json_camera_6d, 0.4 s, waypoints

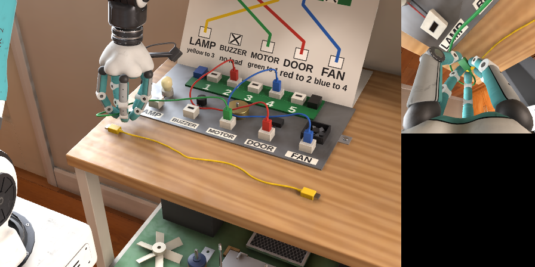R -152 -47 1234, -8 88 48, -59 34 -73, 32, tips 0 -33 146, 15 -6 150, 13 16 147, -11 15 147, -14 -4 151. Base. Camera 1583, -4 -78 -62
{"arm": {"position": [-0.152, -0.047, 1.234], "rotation": [0.805, 0.338, -0.487, -0.587, 0.344, -0.733], "gripper": 0.032, "thumb": [0.000, -0.033, 0.146], "index": [0.015, -0.006, 0.150], "middle": [0.013, 0.016, 0.147], "ring": [-0.011, 0.015, 0.147], "little": [-0.014, -0.004, 0.151]}, "base": [0.000, 0.000, 0.000]}

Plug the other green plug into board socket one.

{"arm": {"position": [-0.160, -0.041, 1.249], "rotation": [0.806, 0.343, -0.483, -0.586, 0.343, -0.734], "gripper": 0.032, "thumb": [0.000, -0.033, 0.146], "index": [0.009, -0.005, 0.148], "middle": [0.012, 0.016, 0.148], "ring": [-0.011, 0.015, 0.147], "little": [-0.008, -0.004, 0.149]}, "base": [0.000, 0.000, 0.000]}
